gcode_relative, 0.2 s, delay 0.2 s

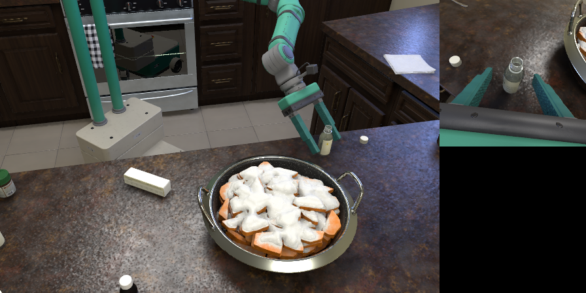R 817 -228 40, 73 -22 -64, -29 -96 0, 83. Camera 1051 -1095 733, -44 63 -64, 83 56 -1

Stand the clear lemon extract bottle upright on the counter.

G91 G1 X-2.0 Y1.1 Z1.7
